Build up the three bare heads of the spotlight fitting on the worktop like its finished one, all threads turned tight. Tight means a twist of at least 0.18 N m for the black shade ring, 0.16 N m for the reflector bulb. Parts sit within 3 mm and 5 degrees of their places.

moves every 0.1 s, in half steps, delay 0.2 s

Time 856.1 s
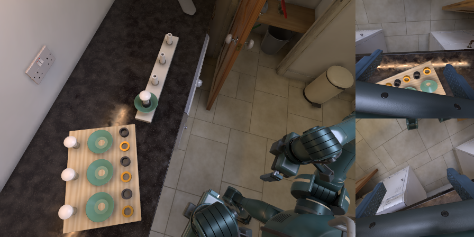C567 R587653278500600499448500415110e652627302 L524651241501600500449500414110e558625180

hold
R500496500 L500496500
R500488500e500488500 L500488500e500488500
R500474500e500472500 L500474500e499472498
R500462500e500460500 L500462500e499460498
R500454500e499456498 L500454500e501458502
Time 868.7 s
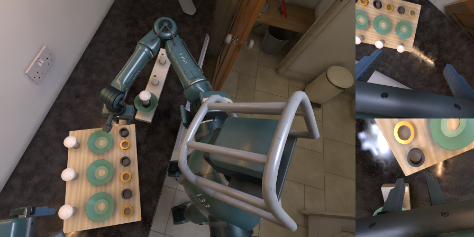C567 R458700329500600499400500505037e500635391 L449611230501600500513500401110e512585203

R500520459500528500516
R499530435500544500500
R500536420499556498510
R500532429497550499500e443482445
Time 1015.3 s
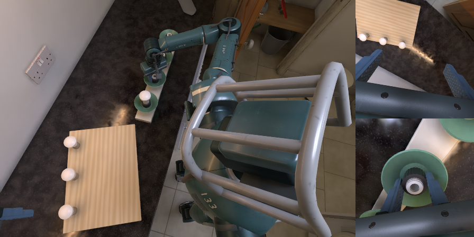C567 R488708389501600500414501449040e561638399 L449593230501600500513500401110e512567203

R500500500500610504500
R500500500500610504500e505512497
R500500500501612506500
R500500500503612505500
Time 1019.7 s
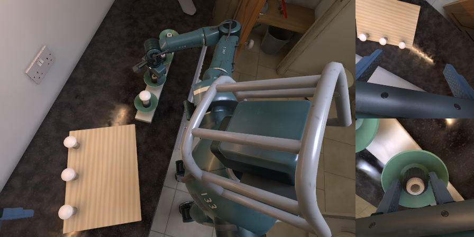C567 R488709389500600500420500561050e562640398 L449593230501600500513500401110e512567203

R500500500499456498500
R498500501500484500500
hold
R500500500500508500500
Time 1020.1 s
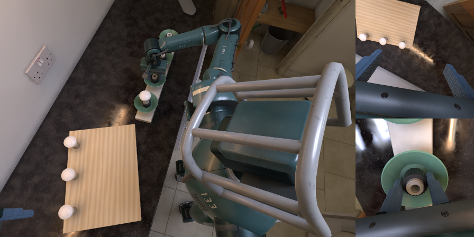C567 R488709389500600500401500510040e561638399 L449593230501600500513500401110e512567204

R500500500500544500496e502512499
R500500500499584503500
R501500502500602504500
R501500502500606504500e505508497
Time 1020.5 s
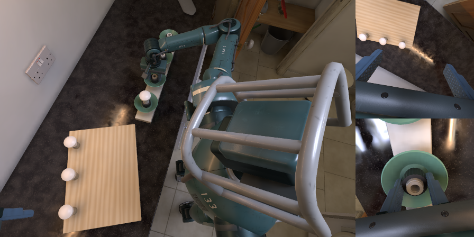C567 R488709389501600500402501522040e561639399 L449593230501600500513500401110e512567204

R501500502502608504500
R503502501502606504500e505510497
R503502501502608504500
R503500501502606504500e507512496
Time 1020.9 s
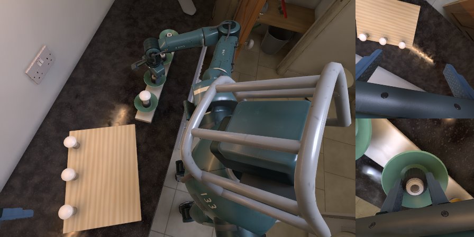C567 R488709389501600499444501583040e561641398 L449593230501600500513500401110e512567204

R502500499502606504500
R502500499502608504500e505510497
R504500498501606502500
R504500498501608502500e505512497
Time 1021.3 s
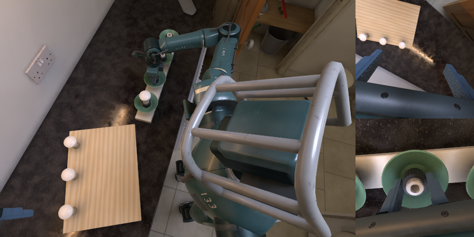C567 R488709389500600499519501598040e562643398 L449593230501600500513500401110e512567203

R504502498501608502500
R504502498501608502500e501514497
R504502498499606503500
R501502497499604503500e505514497
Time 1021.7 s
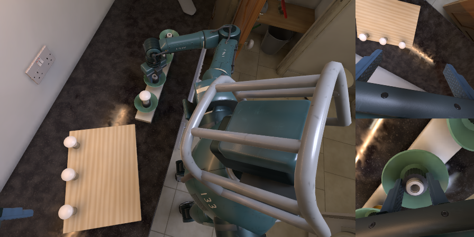C567 R488709389500600500583500555040e562644398 L449593230501600500513500401110e512567203

R501500497499590503500
R501500497499568503500
R501500497501538502500e504506498
R501500497501516502500
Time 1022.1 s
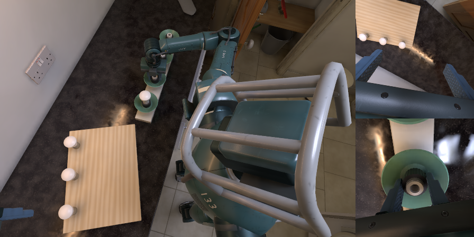C567 R488709389501600500599499486040e562647397 L449593230501600500513500401110e512567204

hold
hold
R502500499498502501514
hold
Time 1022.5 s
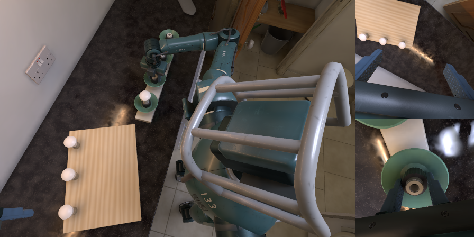C567 R488709389500600501595500470040e563647397 L449593230501600500513500401110e512567204

R500500500500502500500
hold
hold
hold
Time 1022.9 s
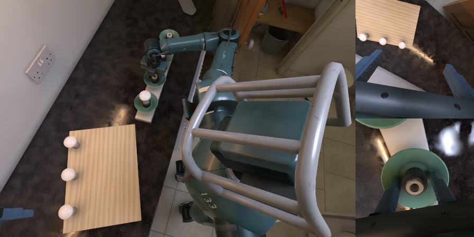C567 R488709389500600500595500469054e563648397 L449593230501600500513500401110e512567204

R502480499
R498458496500496500500
R476448477500474500500e475498509
R450454454499448498500
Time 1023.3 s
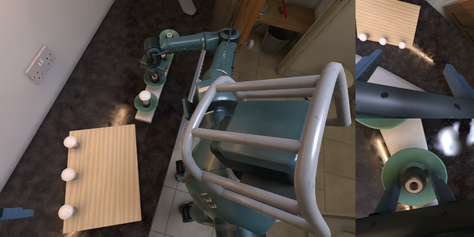C567 R488706389500600500595500469054e563647397 L449593230501600500513500401110e512567204

R425472434499424498500
R413490420499408498503
R409500413499400498500
R409502413500400500503
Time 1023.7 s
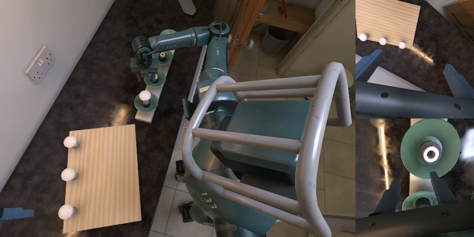C567 R479698381500600500600500502054e552644400 L449593230501600500513500401110e512567204

R409502413498400501500
R411502412497400499500
R411500412499400498500e373460462
R409500413500400500500e377458451
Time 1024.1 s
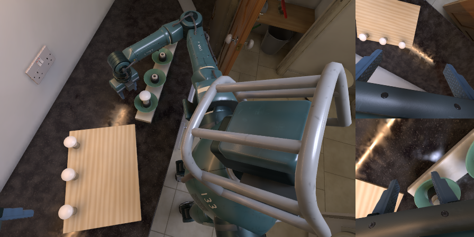C567 R458698361501600500566499575058e524635401 L449593230501600500513500401110e512567204

R409500413498400501503
R412500414498400501500
R413500415498400501500
R413500415500400500500
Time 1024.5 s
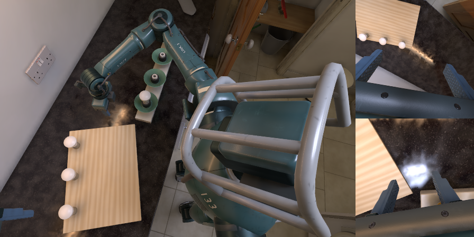C567 R439698342501600500499500600061e498627391 L449593230501600500513500401110e512568204

R410502414500400500500
R413502415500400500503
R415502419498404501500
R420500425498410501500
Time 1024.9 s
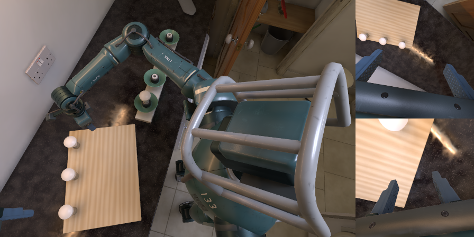C567 R420698324501600500432500573064e478627374 L449593230501600500513500401110e512568204

R440500444500430500500
R462500464501454502500
R480500484501478502500
hold
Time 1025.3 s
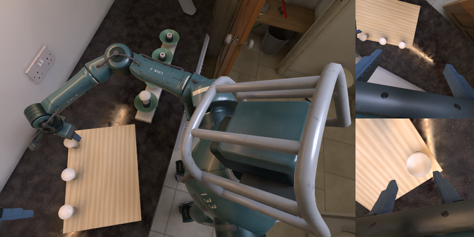C567 R406698310501600500403501524064e466630354 L449593230501600500513500401110e512568204

hold
hold
hold
hold
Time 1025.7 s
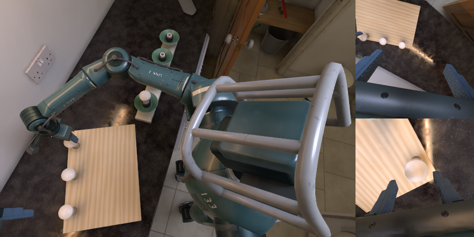C567 R404698308500600500402500518064e464631351 L449593230501600500513500401110e512568204

R499500503
hold
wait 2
R496518497
R494536497
